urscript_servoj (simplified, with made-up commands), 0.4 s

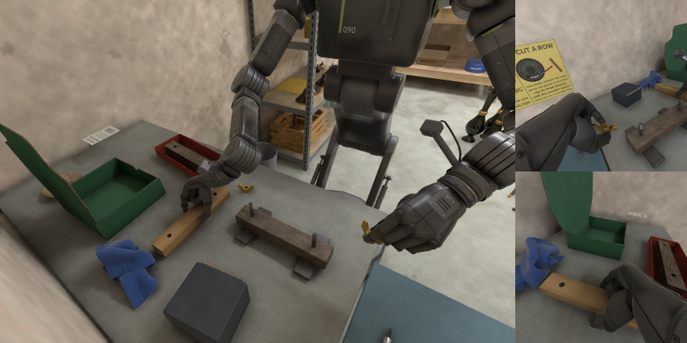R joints 49 10 -56 55 -3 -86 139, 627 -211 833, 50 0 -87, 0 -100 0, 34, tips 15 13 124, 15 80 126, 6 43 74, -10 40 66, -21 40 59. L joints 23 39 -20 97 60 -45 13, 548 212 955, 21 -50 -84, -94 13 -31, 7, tips 15 -30 124, 16 -59 126, 7 -45 63, -10 -43 56, -22 -42 51. Torso joints 371. Base. Camera 876 224 1354, -59 -48 -65, -57 82 -8
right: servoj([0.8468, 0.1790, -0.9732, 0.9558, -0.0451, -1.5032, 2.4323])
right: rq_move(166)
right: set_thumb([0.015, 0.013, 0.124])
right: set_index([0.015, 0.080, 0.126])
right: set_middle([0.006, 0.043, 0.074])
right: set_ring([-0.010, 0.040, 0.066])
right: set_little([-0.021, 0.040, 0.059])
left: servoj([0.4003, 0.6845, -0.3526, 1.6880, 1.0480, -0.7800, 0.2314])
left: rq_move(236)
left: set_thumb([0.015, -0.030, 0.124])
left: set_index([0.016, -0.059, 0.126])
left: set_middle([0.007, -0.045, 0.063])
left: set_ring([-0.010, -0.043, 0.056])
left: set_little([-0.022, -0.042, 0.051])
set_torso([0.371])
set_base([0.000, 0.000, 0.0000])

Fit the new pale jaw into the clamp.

right: servoj([0.8439, 0.1725, -0.9744, 0.9368, -0.0501, -1.4881, 2.4380])
right: rq_move(189)
right: set_thumb([0.015, 0.018, 0.124])
right: set_index([0.015, 0.072, 0.126])
right: set_ring([-0.010, 0.040, 0.065])
right: set_little([-0.022, 0.040, 0.059])
left: rq_move(255)
left: set_thumb([0.018, -0.044, 0.120])
left: set_index([0.018, -0.045, 0.121])
left: set_little([-0.021, -0.042, 0.051])
set_base([0.000, 0.000, 0.0001])
